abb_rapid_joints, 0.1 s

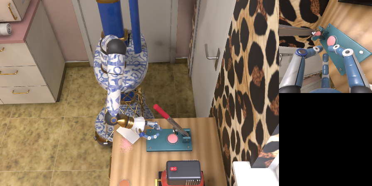R joints -21 46 -20 99 84 73 39, 541 261 113, 0 85 -53, 1 -53 -85, 18, tips 0 -17 146, 15 8 147, -14 9 146. Torso joints 527. Camera 1275 257 1388, -61 -6 -79, -1 100 -6
MoveAbsJ [-20.6,46.2,-20.3,99.0,83.7,73.0,39.4], vmax, fine, tool0;
g_MoveTo 17.5;
Set_thumb [0.0,-17.0,146.2];
Set_index [14.5,8.4,146.6];
Set_middle [-14.2,8.7,146.3];
Set_torso [526.7];

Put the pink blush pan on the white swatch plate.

MoveAbsJ [-19.5,49.8,-17.5,98.9,88.0,72.9,35.0], vmax, fine, tool0;
g_MoveTo 17.4;
Set_index [14.6,8.4,146.5];
Set_middle [-14.4,8.6,145.9];
